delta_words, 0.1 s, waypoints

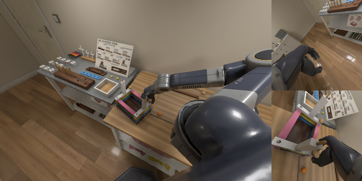R 97 526 418, 19 98 -6, -51 14 85, 30, tips 15 24 124, 24 69 126, 6 69 125, -10 39 64, -21 38 58. L -538 400 -20, 0 100 0, 70 0 -72, 32, tips 15 -23 124, 23 -70 125, 7 -70 125, -10 -40 66, -22 -39 59. Base. Head -34 46. Camera 651, 0 72 69, 100 0 0

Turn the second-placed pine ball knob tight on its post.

R right 1 down 1 away 1 tipnear 1 ccw 22 tipleft 1 close 1t500500500i500500500m500500501r500500501l500500501 L right 0 tipaway 0 open 1t500501500i500500500m500500500r500499499l501500499 B500500500 E503499
